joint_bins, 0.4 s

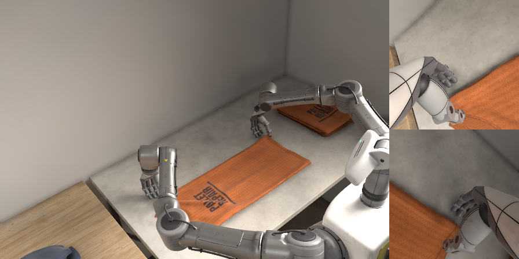R joints 89 53 -92 75 97 -68 38, 750 -290 38, -44 0 -90, 90 1 -44, 62, tips 12 12 134, 26 93 136, 7 89 135, -11 89 131. L joints 71 49 -58 72 75 -87 36, 753 306 40, -44 0 -90, -90 -1 44, 61, tips 12 -13 134, 25 -90 135, 7 -89 135, -11 -89 132. Torso joints 575. Base. Camera -275 799 1195, 66 -45 -60, -61 -79 -8

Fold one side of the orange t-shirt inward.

136 142 122 153 109 147 148 149 128 128 128 128 127 128 128 128 128 128 128 128 126 141 130 153 117 143 142 149 128 128 128 128 129 128 128 128 128 128 128 128 128 128 128 128
